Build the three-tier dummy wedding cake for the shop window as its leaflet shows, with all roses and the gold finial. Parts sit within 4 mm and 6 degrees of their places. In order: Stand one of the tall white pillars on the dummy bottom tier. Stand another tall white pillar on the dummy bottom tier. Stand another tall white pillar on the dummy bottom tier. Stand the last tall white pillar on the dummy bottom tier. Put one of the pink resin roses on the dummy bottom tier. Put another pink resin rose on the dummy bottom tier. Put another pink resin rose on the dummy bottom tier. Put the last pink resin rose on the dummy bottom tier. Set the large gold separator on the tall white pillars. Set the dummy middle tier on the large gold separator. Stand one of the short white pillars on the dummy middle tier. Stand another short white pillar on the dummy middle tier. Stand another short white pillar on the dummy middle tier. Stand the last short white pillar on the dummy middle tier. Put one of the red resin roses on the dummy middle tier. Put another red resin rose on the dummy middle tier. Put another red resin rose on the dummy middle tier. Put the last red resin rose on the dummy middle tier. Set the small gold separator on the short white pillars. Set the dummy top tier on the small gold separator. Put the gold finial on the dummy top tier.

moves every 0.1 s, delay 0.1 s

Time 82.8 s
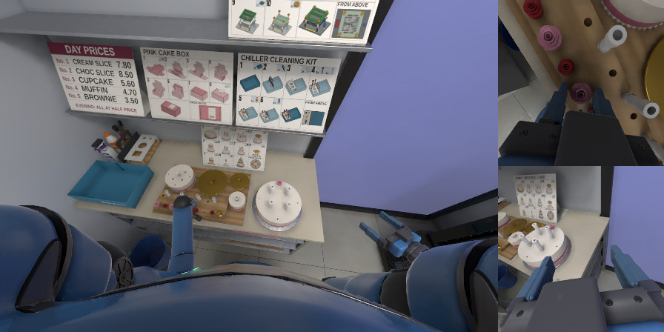C555 R621664300464541584592499540094e564654240 L416727333477594525573500568043e449654243

L500500500500500500460
hold
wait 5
L500494500
L500485500
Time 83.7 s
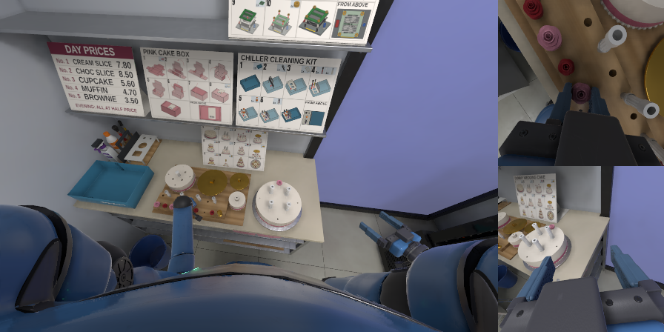C555 R621664300464541584592499540094e564654240 L416727333477594525573500568031e449654242

L503473500
L508464500
L518466500500503500500
L528474501500507500500
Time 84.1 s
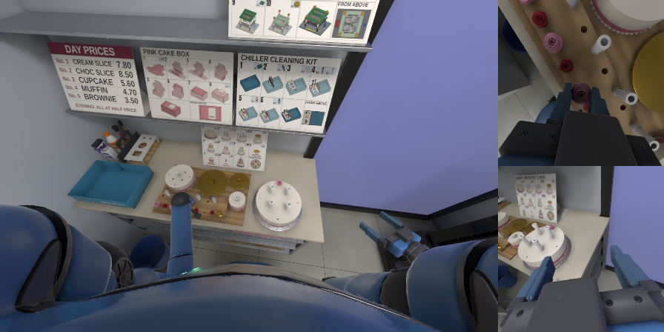C555 R621664300464541584592499540094e565654240 L418716333477594525573500568031e450654240

L538482502499511500500
L546487502499514500500
L552490502500516499500
L554490502500515499500
